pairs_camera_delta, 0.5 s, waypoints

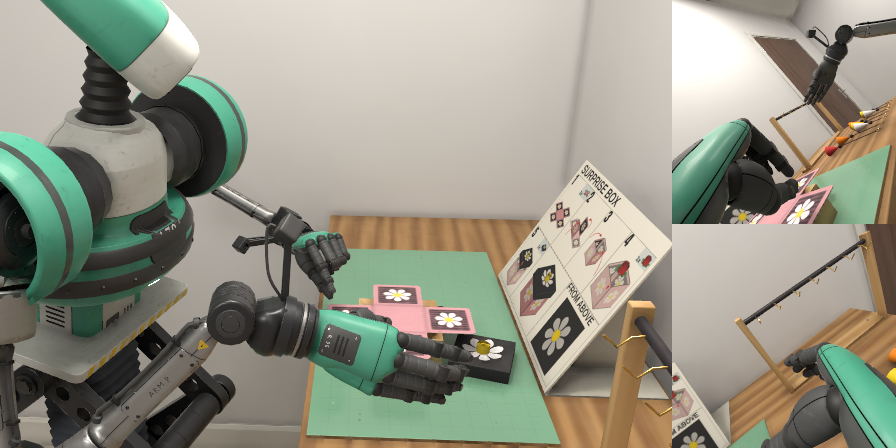R 97 135 797, 68 15 72, 68 26 -69, 96, tips 15 -12 123, 21 106 124, 4 106 125, -13 107 122, -28 104 102. L -11 110 1180, 41 81 -42, -25 54 80, 0, tips 15 -36 124, 17 -54 126, 6 -44 74, -10 -40 66, -22 -39 59. Camera 654, 1 -93 -37

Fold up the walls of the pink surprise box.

R: position x=+0 y=+0 z=+0 | L: position x=+45 y=-1 z=-3 rotation rx=+21.4 ry=+4.9 rz=+4.5 grip=+1 thumb thumb_x=+0 thumb_y=-5 thumb_z=+0 index index_x=+1 index_y=+4 index_z=-1 middle middle_x=+0 middle_y=+0 middle_z=+0 ring ring_x=+0 ring_y=+0 ring_z=+0 little little_x=+0 little_y=+0 little_z=+0
